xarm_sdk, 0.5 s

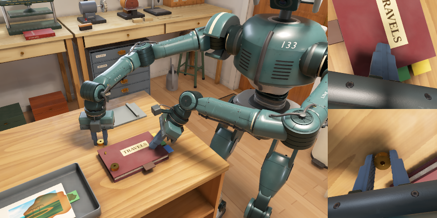R 571 -360 12, 0 -1 -100, -71 71 0, 24. L 481 -183 41, 41 -40 -82, -69 -72 0, 0. Base. Camera 956 269 617, -63 -54 -55, -66 75 1
right.set_servo_cartesian([570.8, -360.1, 12.1, -179.8, -0.3, -135.1])
right.set_gripper_position(188)
left.set_servo_cartesian([480.7, -183.3, 41.1, -179.9, -35.0, -43.9])
left.set_gripper_position(0)
base.move(0.0, 0.0, 0.0)

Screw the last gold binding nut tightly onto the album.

right.set_servo_cartesian([573.2, -358.9, 38.9, -180.2, -0.7, -118.0])
right.set_gripper_position(102)
left.set_servo_cartesian([481.2, -182.4, 37.2, -179.9, -34.5, -43.6])
left.set_gripper_position(1)
base.move(0.0, 0.2, 0.0)
